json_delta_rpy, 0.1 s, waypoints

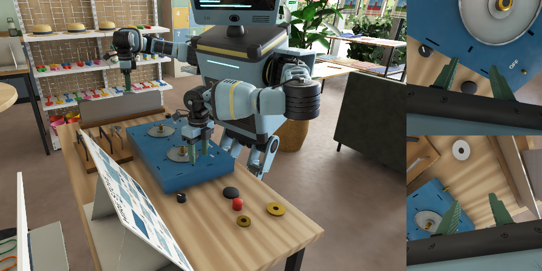R 344 -401 215, 1 1 -100, -56 -83 -1, 50. L 427 155 105, 0 1 -100, -100 -7 0, 54. Base. Camera 1009 751 614, -63 -62 -46, -70 71 0

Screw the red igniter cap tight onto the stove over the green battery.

{"right": {"position": {"x": 0.1, "y": -0.1, "z": -0.1}}, "left": {"position": {"x": 4.5, "y": 53.1, "z": -0.9}, "rotation": {"roll": 0.2, "pitch": 0.1, "yaw": 0.4}, "grip": 0.50}, "base": {"forward": -0.1, "left": -0.1, "turn_left": 0.0}}
